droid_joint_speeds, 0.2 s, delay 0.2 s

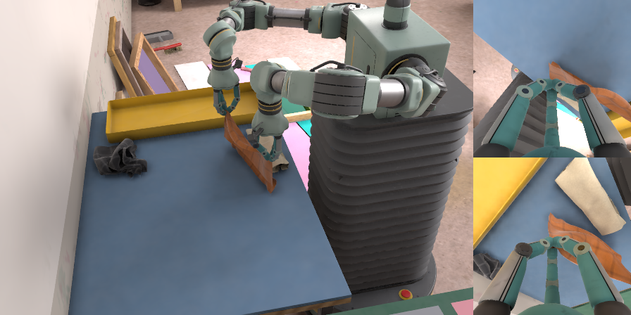R joints 91 29 -82 101 -129 122 102, 488 -114 150, 0 0 -100, -32 95 0, 0, tips 0 -5 147, 6 4 147, -10 6 148. L joints 120 34 -119 123 -97 81 44, 403 148 151, 0 0 -100, 98 -21 0, 0, tips 0 6 147, 5 -3 148, -9 -6 147. Torso joints 311. Base. Camera 619 1151 961, -10 -78 -62, -98 16 -5

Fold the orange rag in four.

[-0.08, -0.12, -0.06, -0.29, -0.05, -0.12, -0.11, 0.91, 0.000, 0.000, 0.000, 0.000, 0.000, 0.000, 0.000, 0.000, 0.000, -0.14, -0.01, -0.07, -0.21, -0.06, -0.06, -0.15, 0.91, 0.000, 0.000, 0.000, 0.000, 0.000, 0.000, 0.000, 0.000, 0.000, 0.000, 0.000, 0.000, 0.00]
